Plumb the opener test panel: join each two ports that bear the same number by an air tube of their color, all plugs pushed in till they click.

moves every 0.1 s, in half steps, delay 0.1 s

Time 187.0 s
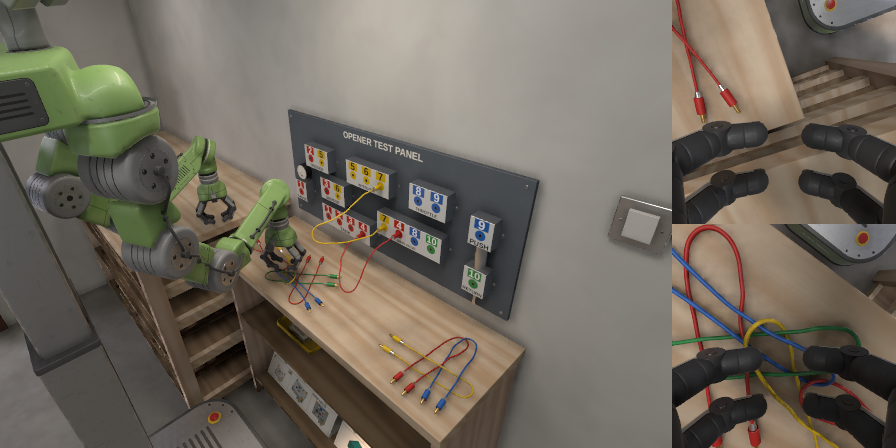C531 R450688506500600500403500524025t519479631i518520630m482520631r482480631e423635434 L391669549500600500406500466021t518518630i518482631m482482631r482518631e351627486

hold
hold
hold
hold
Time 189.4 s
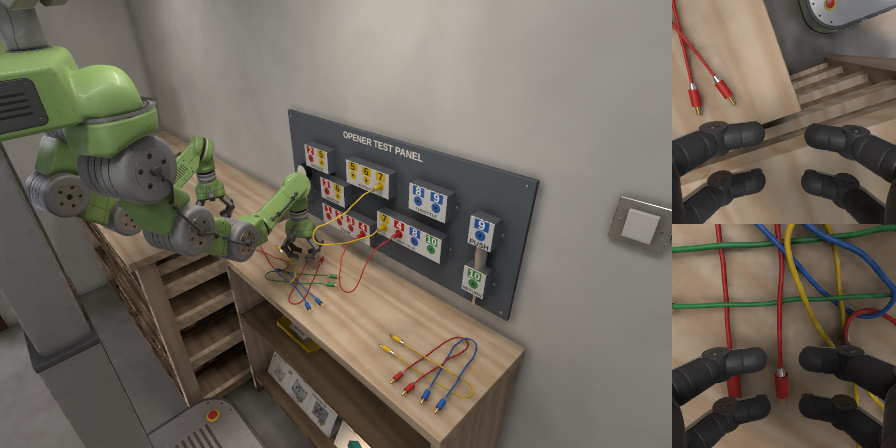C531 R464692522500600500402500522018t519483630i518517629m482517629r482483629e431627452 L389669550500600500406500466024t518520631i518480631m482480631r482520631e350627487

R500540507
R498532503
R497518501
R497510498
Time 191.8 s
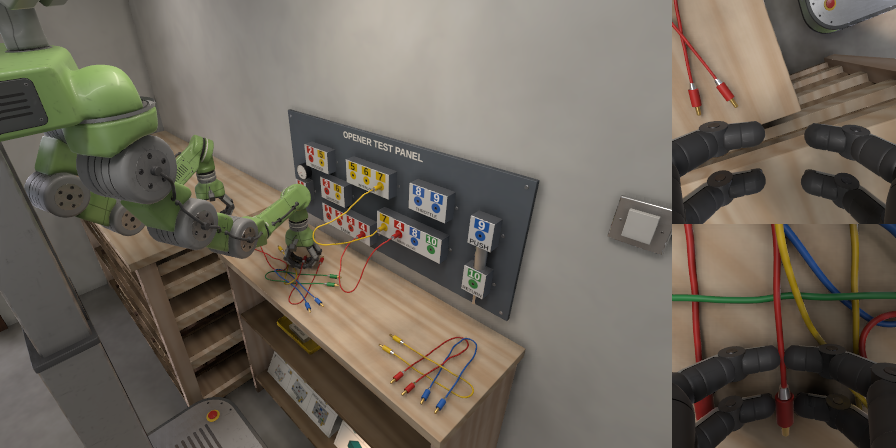C531 R462702524500600500401500517001t519491631i518508631m482514631r482486631e432627455 L389669550500600500406500466024t518520631i518480631m482480631r482520631e350627487

Rt500511493i500484489m500484491r500516491
hold
Rr500514492
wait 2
R499486497
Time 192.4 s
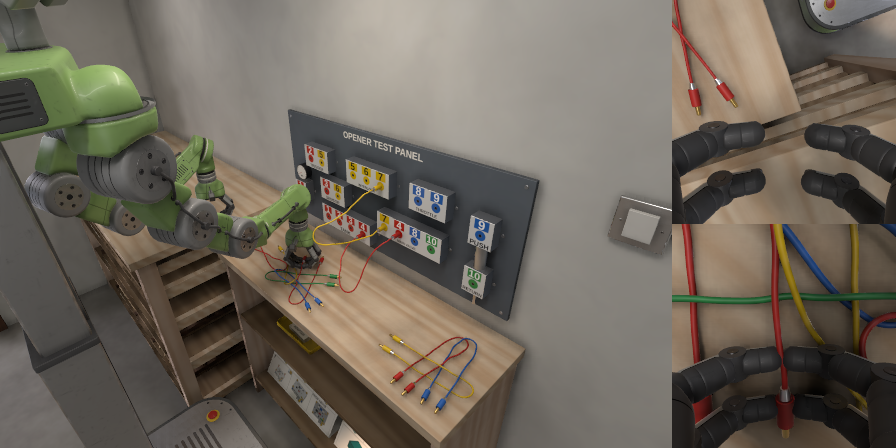C531 R462702524500600500401500517000t519492630i518507630m482512630r482489630e432627455 L389669550500600500406500466024t518520631i518480631m482480631r482520631e350627487

R500470496500502500500
R505446491500512500500
R511420486500522500500
R516394477500530500500
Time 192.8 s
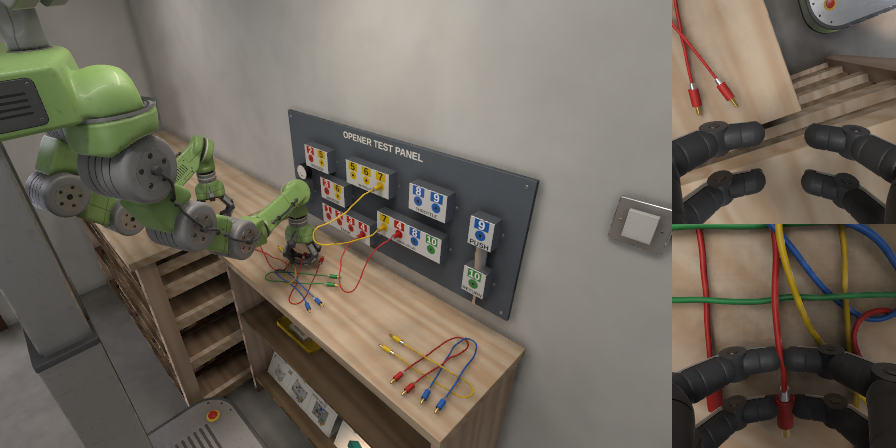C531 R463696524500600500402500521000t519492630i518507630m482512630r482489630e431627453 L389669551500600500406500466024t518520631i518480631m482480631r482520631e350627487

R523376469500536500500
R529368466500540500500
R530366464500540500500
R532368465509540496500
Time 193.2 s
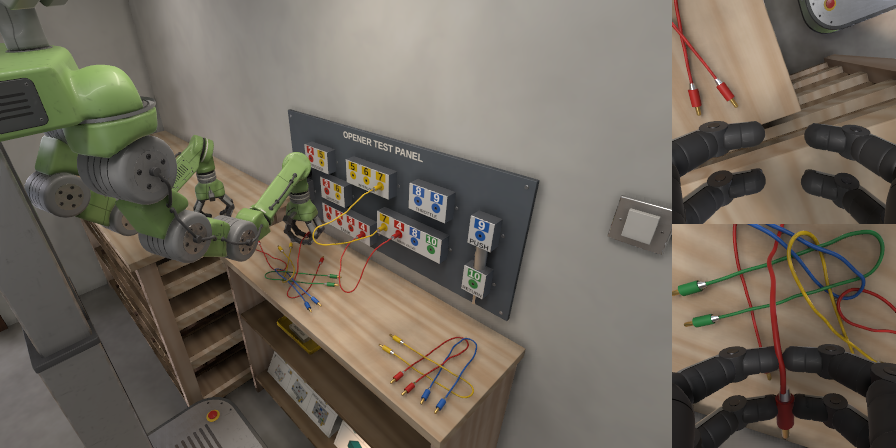C531 R467671518501600501410500544000t519492630i518507630m482512630r482489630e433625450 L389669550500600500406500466024t518520631i518480631m482480631r482520631e350627487

R531370467519538491500
R530372464529538487500
R530372464535538484500
R532372465535540484500
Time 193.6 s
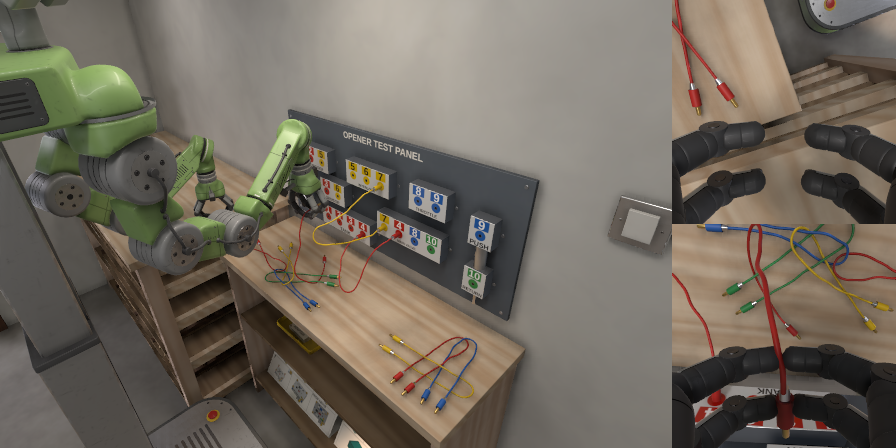C531 R474643511509599514427497568000t519492630i518507630m482512630r482489630e434619445 L389669550500600500406500466024t518520631i518480631m482480631r482520631e350627487

R534372469533538487500
R539372474532536489500
R541370478531536491500
R531374483535536493500
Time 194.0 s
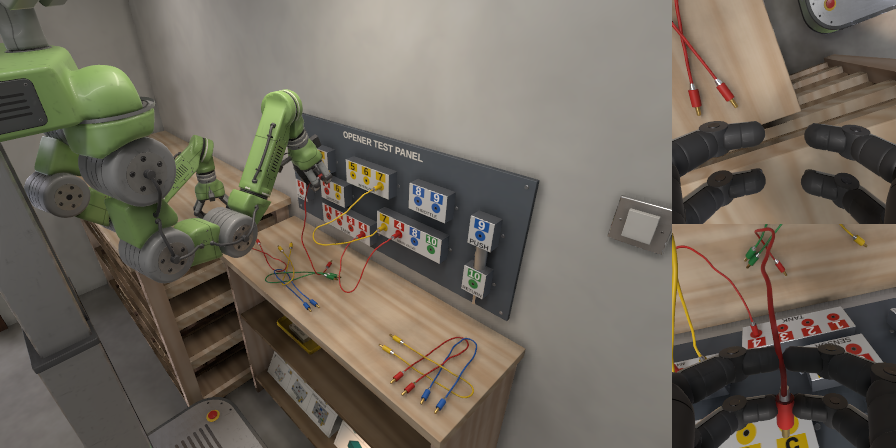C531 R482615505526590535447483583000t519492630i518507630m482512630r482489630e435614441 L389669550500600500406500466024t518520631i518480631m482480631r482520631e350627487

R516382493539534493500
R490400513538530499500
R467422536533524508500
R461448551523516511500
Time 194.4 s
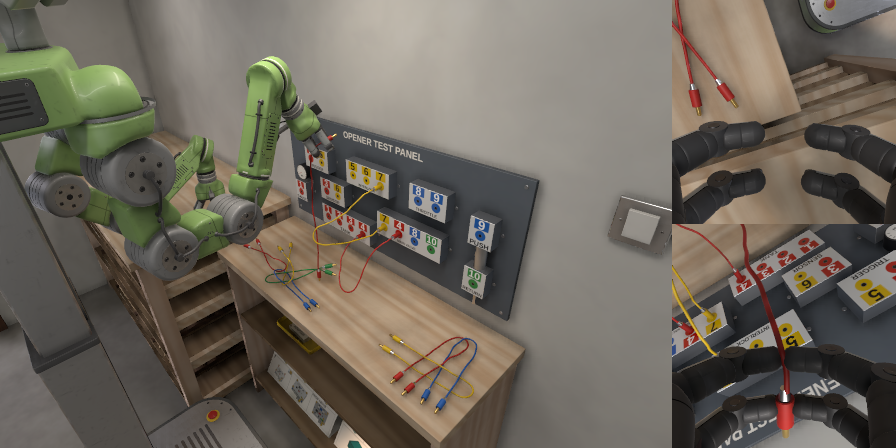C531 R486590505539578549468461586000t519492630i518507630m482512630r482489630e439608444 L389669550500600500406500466024t518520631i518480631m482480631r482520631e350627487

R461474558513508513500
R462490561507500511500
R460494564507496509500
R448496581507494511500
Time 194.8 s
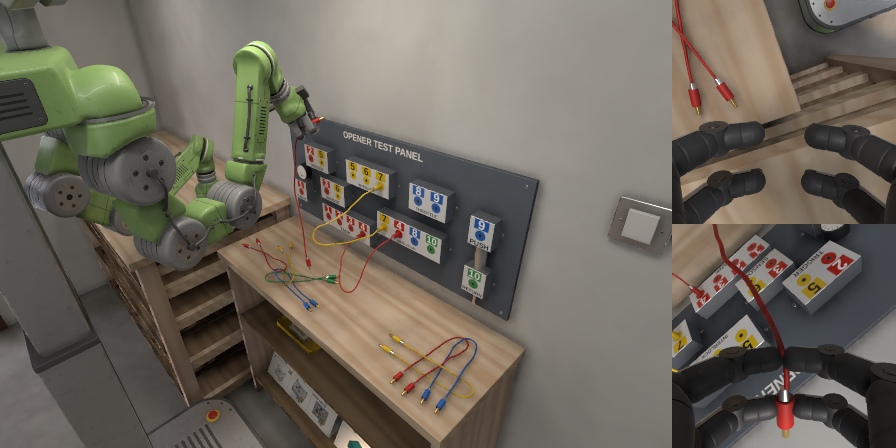C531 R478583518536575556479449583000t519492630i518507630m482512630r482489630e437604453 L389669550500600500406500466024t518520631i518480631m482480631r482520631e350627487

R437496600509494512500
R431496610508494514500
R428496613506494513500 L498500499498500499500
R434496605507494511500
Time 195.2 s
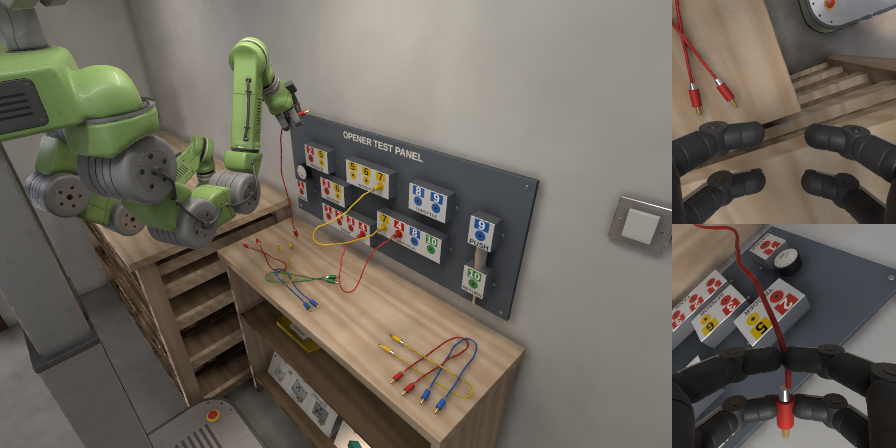C531 R465582539527575560481443580000t519492630i518507630m482512630r482489630e434602467 L389669550500600500406500466024t518520631i518480631m482480631r482520631e350627487

R440498594506494510500
R452506574505496508500
R463518559503496506500
R466548554495496509500
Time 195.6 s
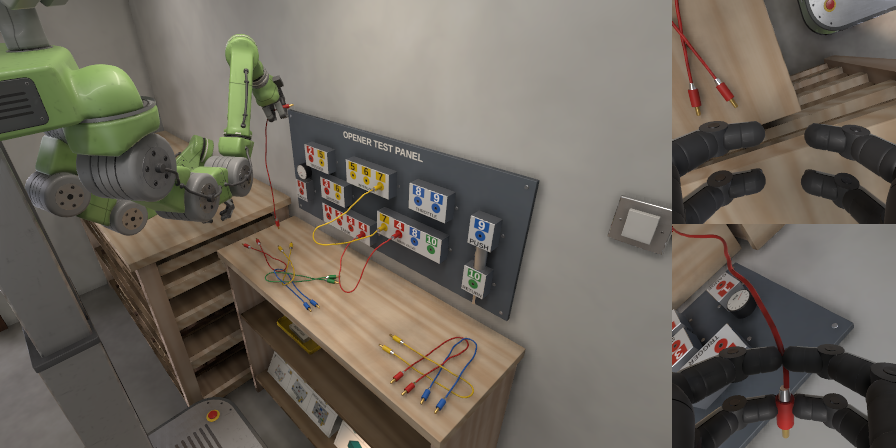C531 R452583561520575563483440578000t519492630i518507630m482512630r482489630e429598478 L389669551500600499406500466024t518520631i518480631m482480631r482520631e350626487

R469578549482498510500
R477602528472500512500
R489616498470504512500 L503500499
R508622447470510512500 L511500502
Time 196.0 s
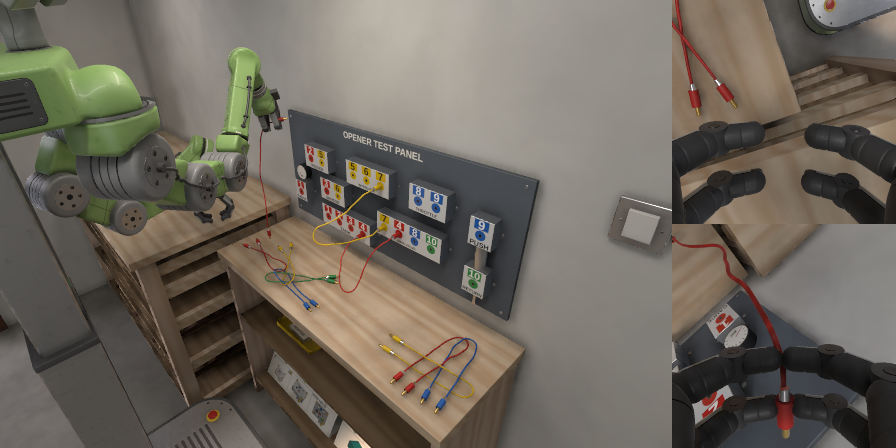C531 R445598571513584553486449585000t519492630i518507630m482512630r482489630e426597481 L389669550500600500406500466024t518520631i518480631m482480631r482520631e350626487

R527622400472516512500 L525500505
R536620375472518512500 L549504515
R540620366468520511500 L570508523
R540622366464520514500 L584512531
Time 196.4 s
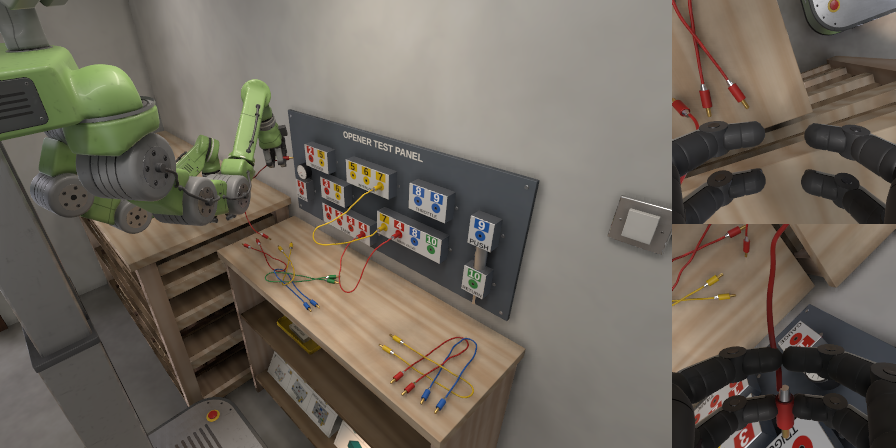C531 R449625553509594533499467594000t519492630i518507630m482512630r482489630e428611472 L395670553500600499406500466024t518520631i518480631m482480631r482520631e353627491

R540622368461522514500 L593514536
R539620370466522515500 L594512537
R538614369472522512500 L593512536
R536592368483520506500 L588510531
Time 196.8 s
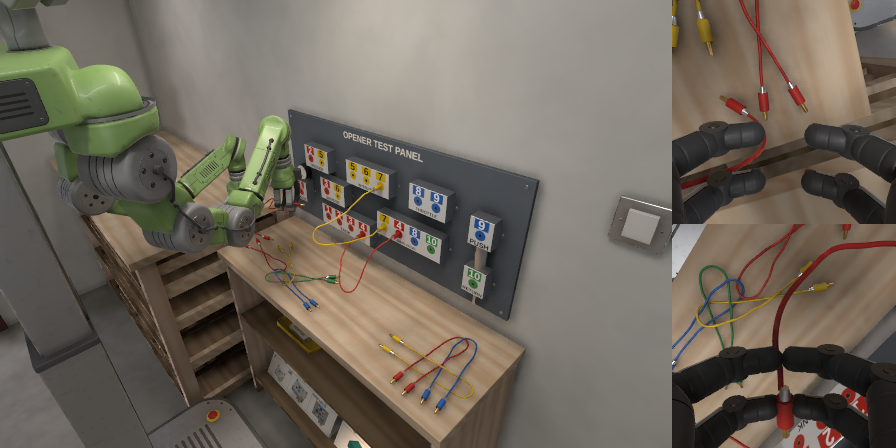C531 R457652525502600507517492598000t519492630i518507630m482512630r482489630e430622455 L414673560499600499406499466025t518520631i518480631m482480631r482520631e365627504

R534564379495518501500 L577508527
R525536406498514499500 L556504519
R517514440498510499500 L532502512
R507502472 L515502506
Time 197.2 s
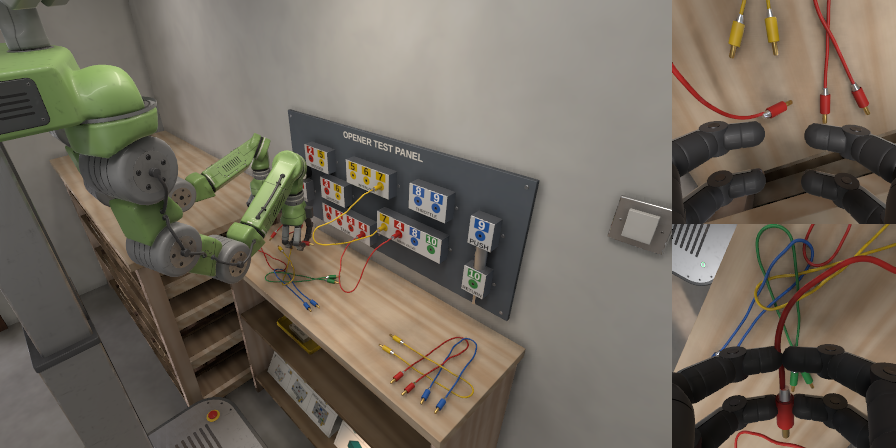C531 R464667500500600501530500595000t519492630i518507630m482512630r482489630e428632437 L431675567499600499406499466025t518520631i518480631m482480631r482520631e377624513

hold
hold
hold
R499498497
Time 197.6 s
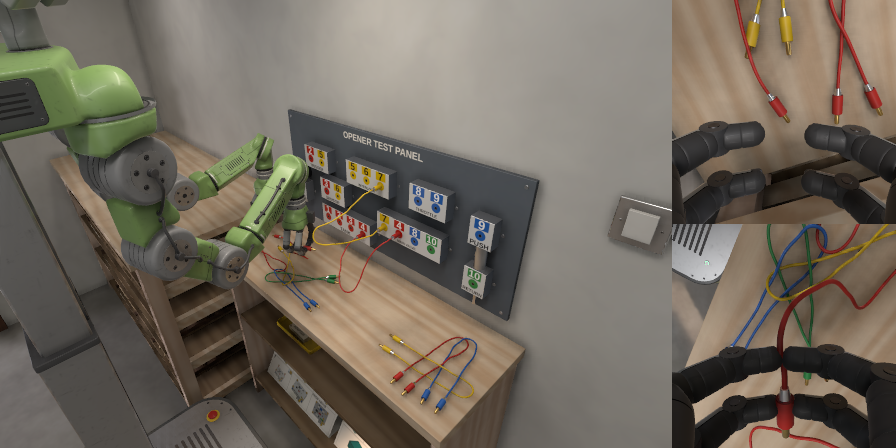C531 R465667497500600500532500595000t519492630i518507630m482512630r482489630e428633435 L433676568500600499406500466025t518520631i518480631m482480631r482520631e379623514

hold
L499498497500498500500t500499500r500499500
L502506497500488500500t500496499i500504498m500504498r500495498
L508518495500476500500t500498500i500502500m500502500r500498500
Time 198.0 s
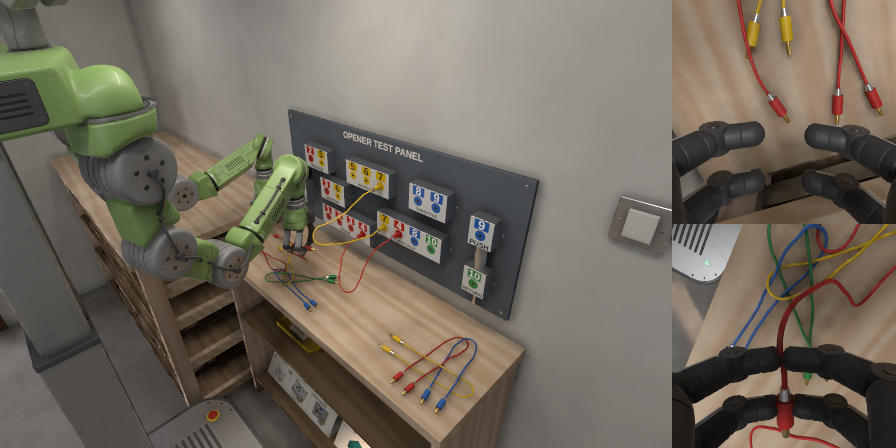C531 R465667496500600500532500595000t519492630i518507630m482512630r482489630e428632435 L433676568500600499406500465024t518520631i518480631m482480631r482520631e379623514

L515536495501460498500t500497499i500506498m500505498r500495498
L520550493503446499500t500501501i500500501m500500501r500501501
L522562490502442501500
L522568490500444500500m500498501
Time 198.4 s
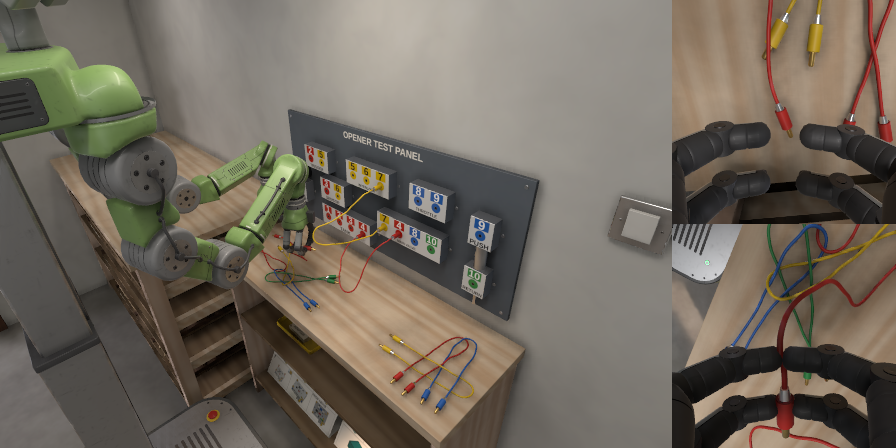C531 R465667497500600500532500595000t519492630i518507630m482512630r482489630e428633435 L436684567500600500420500440017t518517630i518484630m482483629r482516630e380626514

L517566491501460498500
L511560493501478498500
L506544494501490498500
L502526497
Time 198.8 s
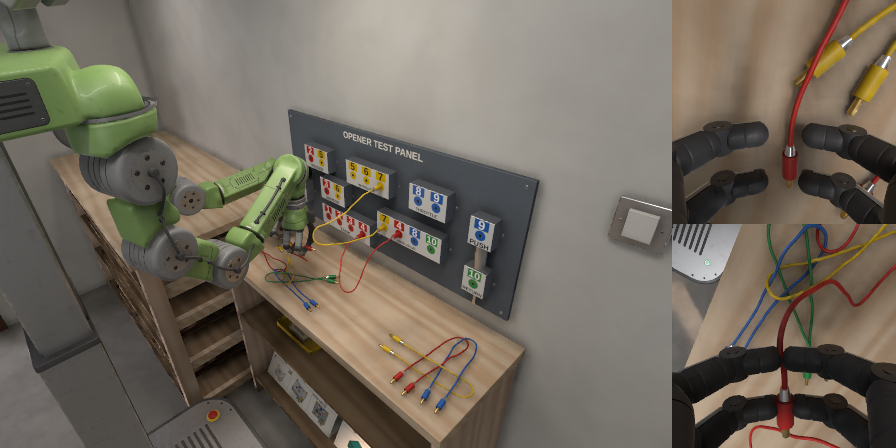C531 R466667497500600500532500595000t519492630i518507630m482512630r482489630e428633435 L440698565499600500441499419020t518519631i518482631m482482630r482518631e383627514

L500510500
L501502503
L502500501
hold
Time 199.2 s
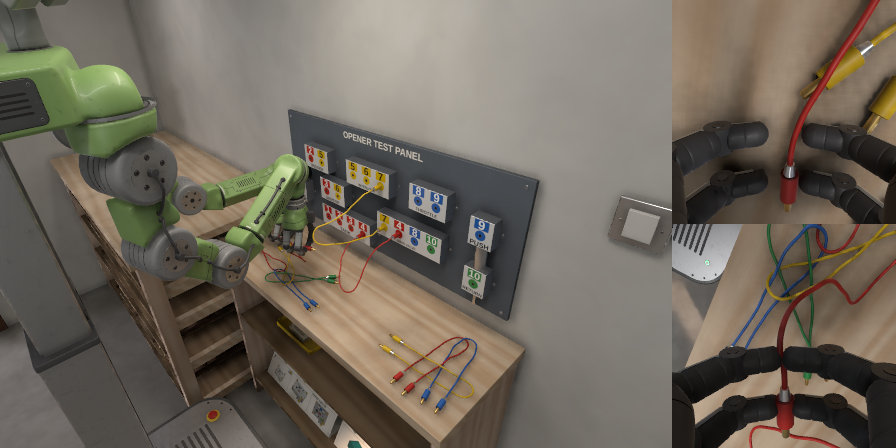C531 R465667496500600500532500595000t519492630i518507630m482512630r482489630e428632435 L441702566500600500443500418020t518519631i518482631m482482630r482518631e384627515

hold
hold
L499498497500502500500t500494500i500505500m500505500r500495500
L502498497500504500500
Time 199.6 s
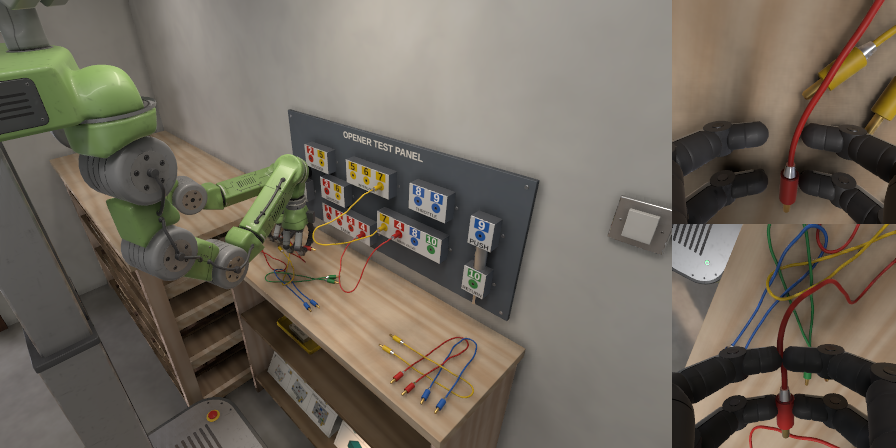C531 R465667496500600500532500595000t519492630i518507630m482512630r482489630e428632435 L441702566500600500442500418020t518518631i518482631m482482630r482518631e384627515

Li500505500m500505500r500495500
Lt500497500i500505500m500505500r500495500
Lt500497500i500505500m500505500r500495500
Li500505500m500500499r500500499
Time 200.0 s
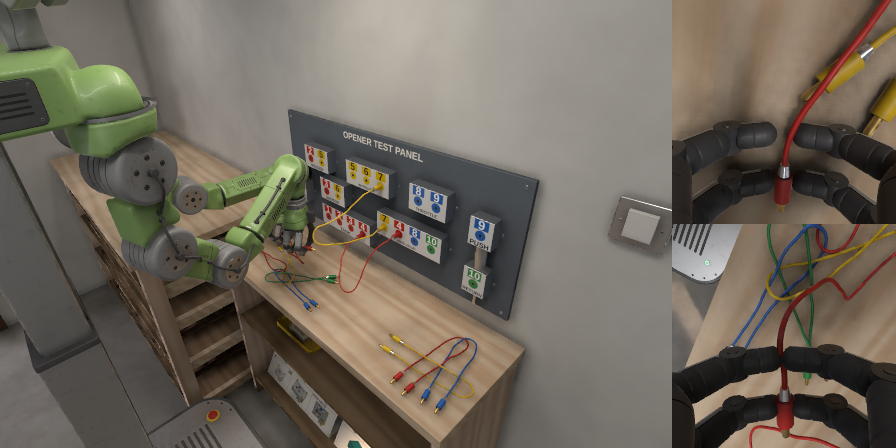C531 R465667496500600500532500595000t519492630i518507630m482512630r482489630e428632435 L441702565500600500441500419008t518512631i518488631m482487631r482513631e384627515

Lt500496500i500505500m500499500
Lt500496500i500505500r500500499
Lt500496500i500505500
Lt500496499i500506499
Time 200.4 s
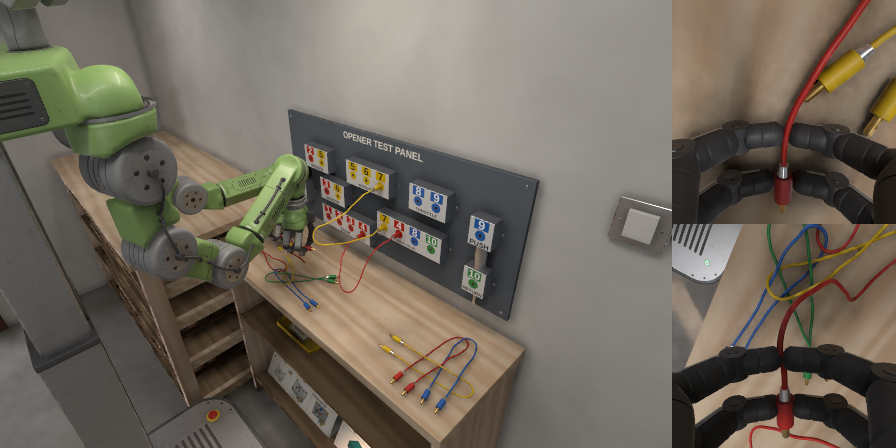C531 R465667496500600500532500595000t519492630i518507630m482512630r482489630e428632435 L441702565500600500441500419001t518509631i518492631m482486631r482514630e384627515

Lt500498498i500504497m500504498r500497499
Lt500494495i500510493m500510494r500491495
Lt500490493i500515489m500515491r500486492
Lt500489493i500516489m500515491r500485491
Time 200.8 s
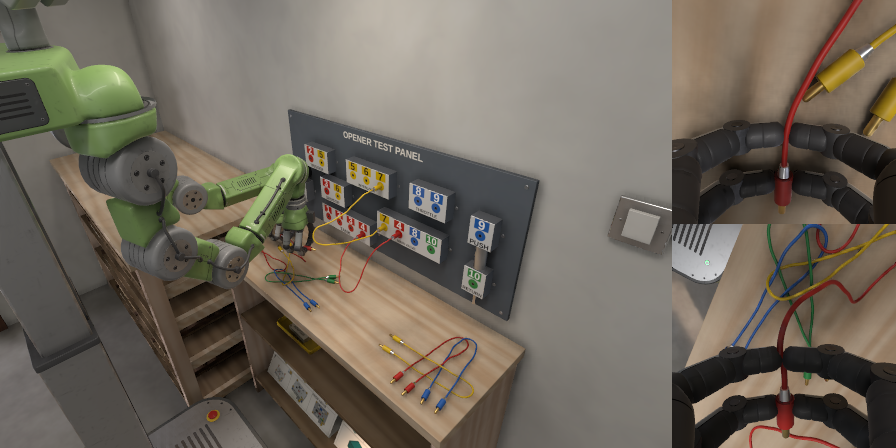C531 R465667496500600500532500595000t519492630i518507630m482512630r482489630e428633435 L441702565500600500441500419000t518509631i518493631m482488630r482512630e384627515

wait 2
Lr500486492
L499494497
R499500506500496500500 L499484497
R499500513500490500500 L499470497500502500500
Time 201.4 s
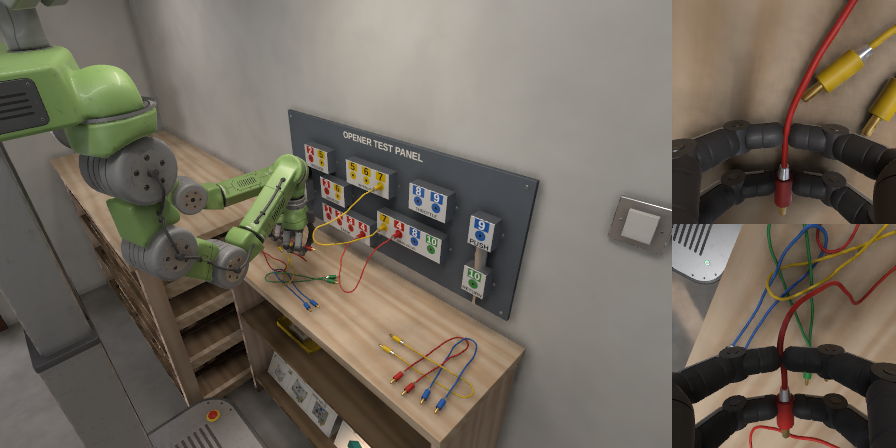C531 R465667496500600500532500595000t519492630i518507630m482512630r482489630e428632435 L441702565500600500441500419000t518508630i518493630m482489629r482512629e384627515

R501502522499482497500e504488516 L500444493500506500500e502498501
R503502527499474495500 L501418487502514501500
R503504534500464493500 L500402477504538505500
R505504542502456492500 L499396467506564506500
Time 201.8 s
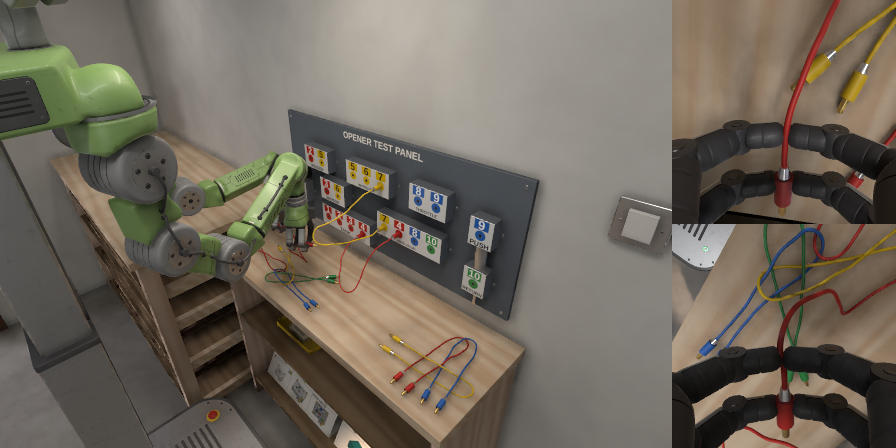C531 R466668502503600499516501599000t519492630i518507630m482512630r482489630e429631439 L442688563500600501434501425000t518508630i518493630m482489629r482512629e383627513

R511508548502452492500 L499394458508582507500
R519508551502450492500 L499396455509592508500
R523510551502448492500 L500398453512598507500
R526510550503448490500 L502398453512598503500
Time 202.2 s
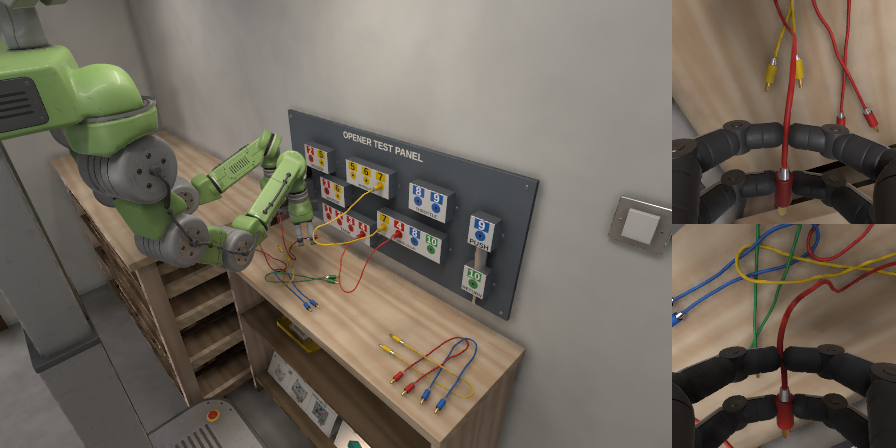C531 R470670513508600501480500598000t519492630i518507630m482512630r482489630e430629445 L442665555499600509403501478000t518508630i518493630m482489629r482512629e382624507

R529512545505450491500e505496515 L507398457512598500500e484444472
R531512537507452492500e508502510 L513400466512596500500e488438481
R529508529506460494500 L528416484510590499500
R526508522503470495500 L540438503508578495500
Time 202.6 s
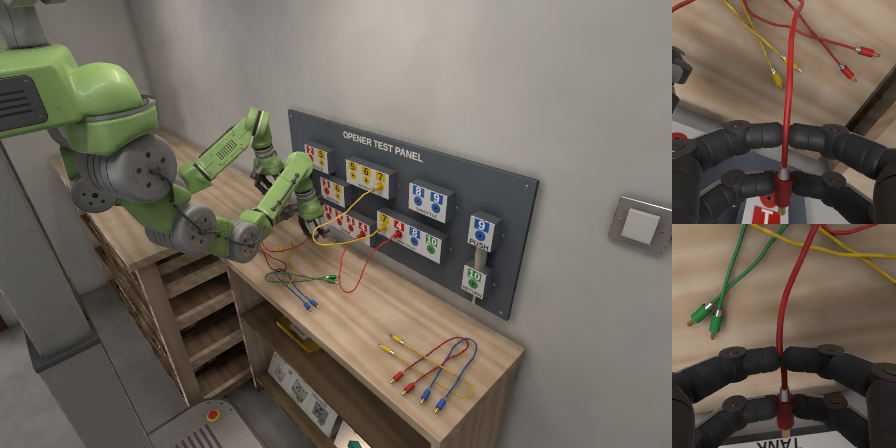C531 R476674523512599508446500584000t519492630i518507630m482512630r482489630e433627451 L444644548509598516412501548000t518508630i518493630m482489629r482512629e378614501

R522506518502480497500 L539464516505552496500
R516506512504486498500 L527490518503526499500
Re503488502 L513498510
L502498501501502498500
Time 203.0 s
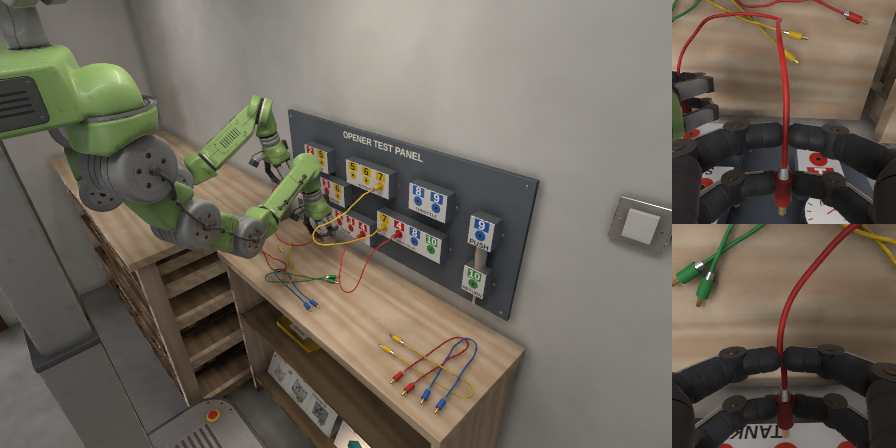C531 R480675527513599511434500575000t519492630i518507630m482512630r482489630e436626453 L452638551516598515433500574000t518508630i518493630m482489629r482512629e382609504

hold
hold
hold
hold
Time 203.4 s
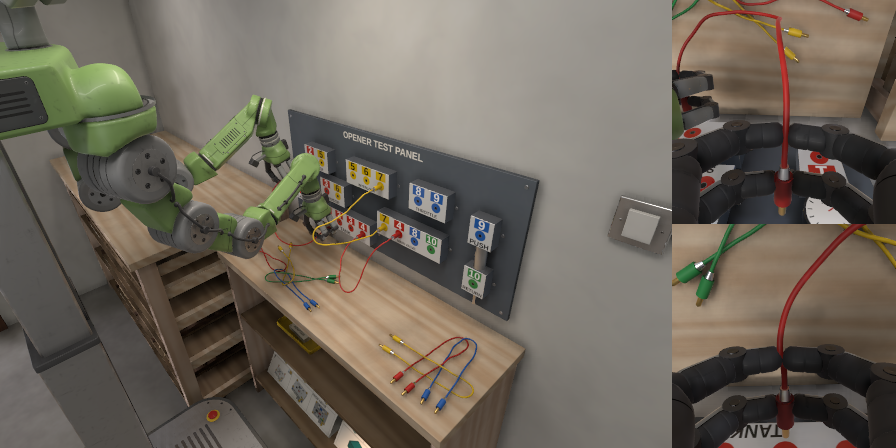C531 R480675527513598512434500575000t519492630i518507630m482512630r482489630e436625453 L452638551517597515433500574000t518508630i518493630m482489629r482512629e382609504

hold
L498500499
R499498497
hold
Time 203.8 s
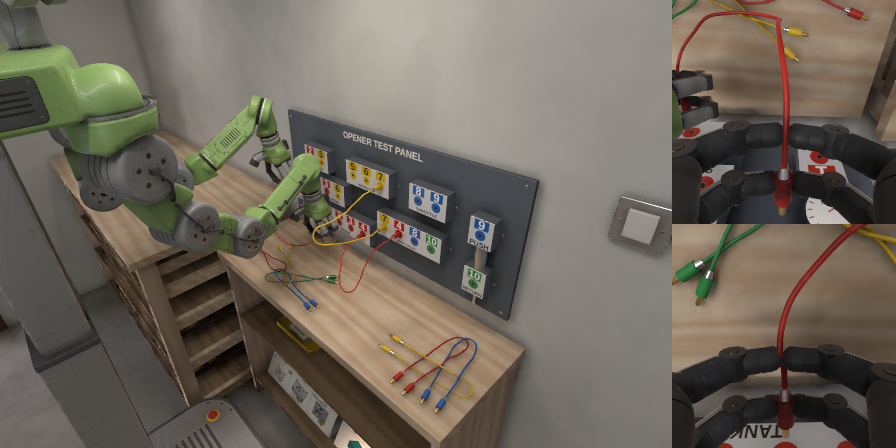C531 R480675527513598512434500576000t519492630i518507630m482512630r482489630e436625453 L452638551517597515433500574000t518508630i518493630m482489629r482512629e382609504

hold
hold
hold
R510496506500498500500
R520494514
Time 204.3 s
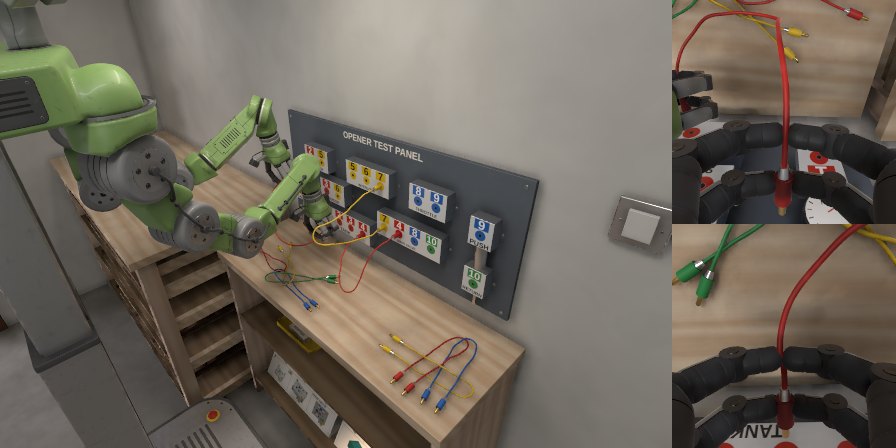C531 R480675527513598512434500576000t519492630i518507630m482512630r482489630e436625453 L452638551517597515433500574000t518508630i518493630m482489629r482512629e382609504

R520494517500498500500
R517496515
R513498510
R509498508
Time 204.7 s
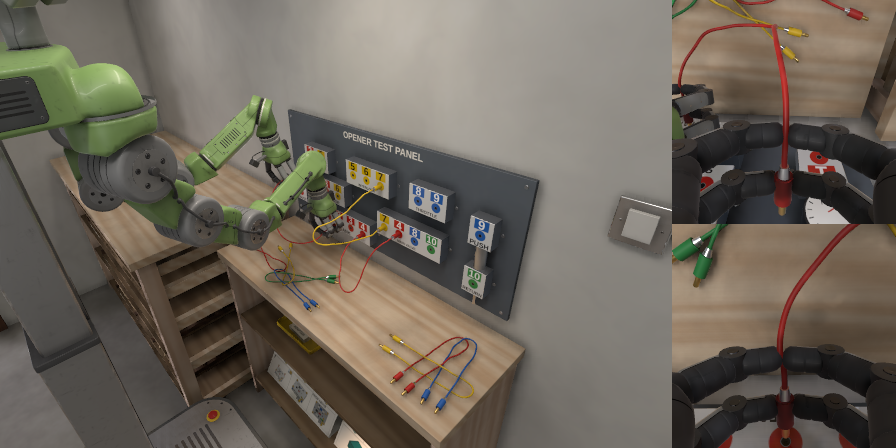C531 R485674531513599511433500575000t519492630i518507630m482512630r482489630e439621457 L452638551517597515433500574000t518508630i518493630m482489629r482512629e382609504

R506496506
R505496503
R507492504
R507488504
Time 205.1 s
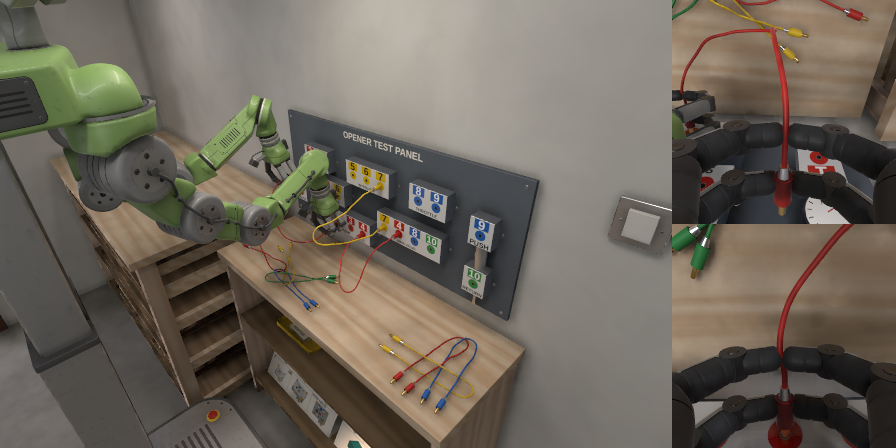C531 R486674532513599511433500575000t519492630i518507630m482512630r482489629e440620458 L452638551517597515433500574000t518508630i518493630m482489629r482512629e382609504

R509486505
R509484508
R509484508
hold
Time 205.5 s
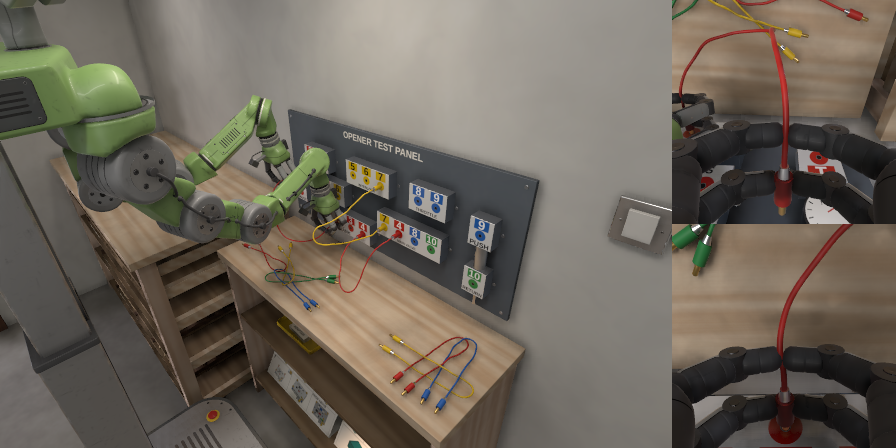C531 R487673532513599511433500575000t519492630i518507630m482512630r482489630e441619459 L452638551517597515433500574000t518508630i518493630m482489629r482512629e382609504

R505496503
R505498503
R505498503
hold
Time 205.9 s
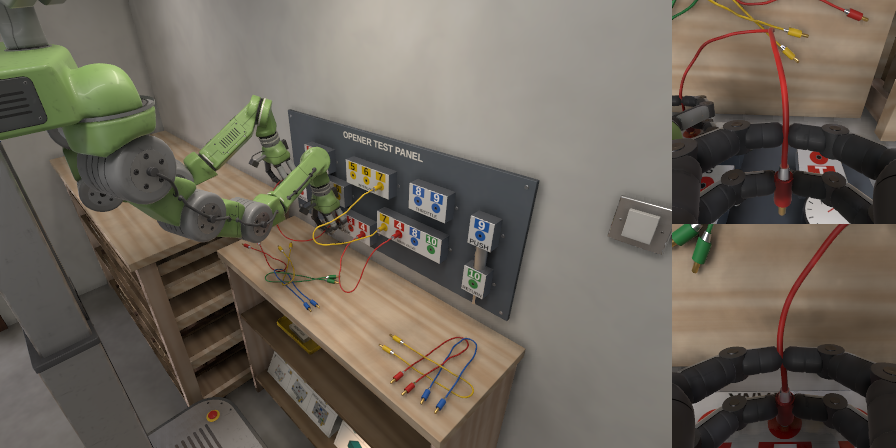C531 R487673533513599511433500575000t519492630i518507630m482512630r482489629e441619459 L452638551517597515433500574000t518508630i518493630m482489629r482512629e382609504

hold
hold
R504500500503498495500t500515489i500477482m500477484r500522484
R504504500507496492500t500522481i500468470m500468472r500531473
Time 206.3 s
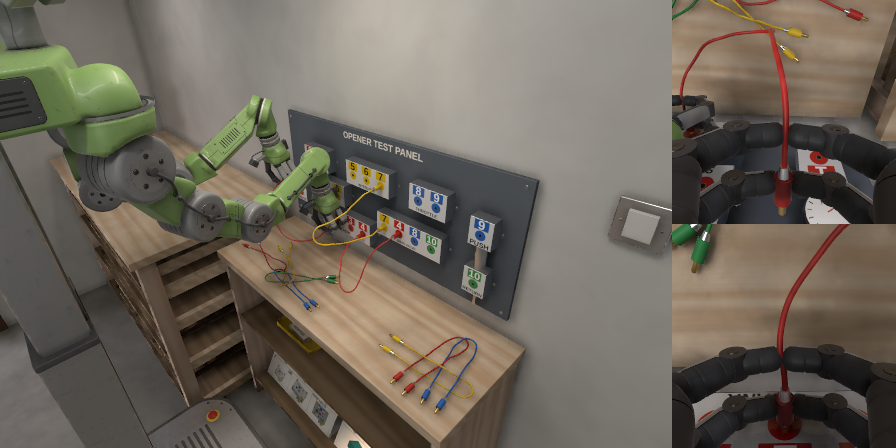C531 R487673533513599511434500575000t519492630i518507630m482512630r482489629e441619459 L452638551517597515433500574000t518508630i518493630m482489629r482512629e382609504

Rt500522481i500468469m500468471r500532472
Rt499520484i500470471m500468472r500532473
R509494505501500498500t499519485i500470472m500469473r500532474
R513492510
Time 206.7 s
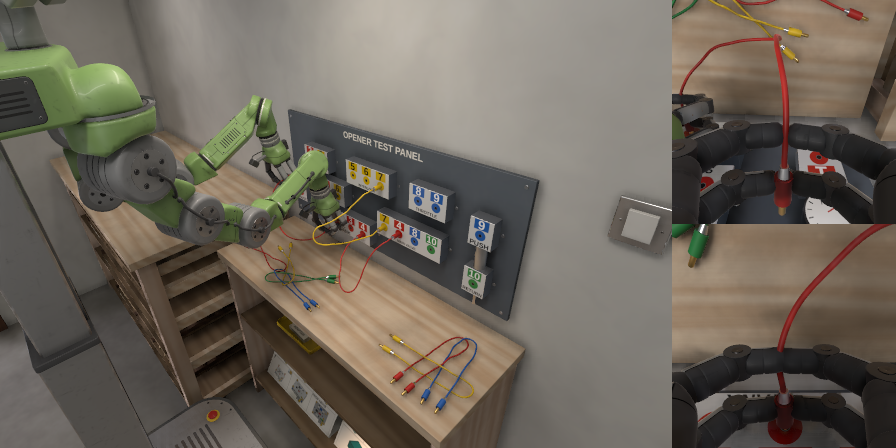C531 R487674533515598514432500574000t519495627i518504628m482511628r482489628e439621457 L452638551517597515433500574000t518508630i518493630m482489629r482512629e382609504

R516490512m500469474
R520488514
R520488517t500520484
R522488518
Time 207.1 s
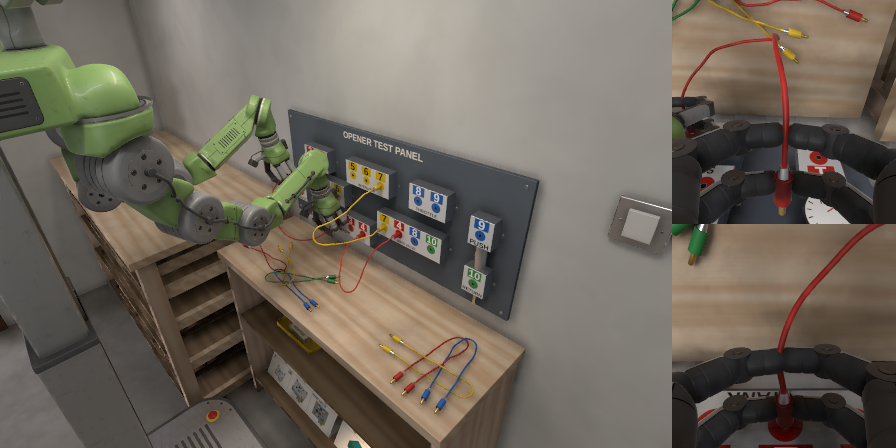C531 R488674533516598514432500574000t518495628i518504629m482511628r482489628e440620458 L452638551517597515433500574000t518508630i518493630m482489629r482512629e382609504

L503502502
Rm500468474
hold
hold
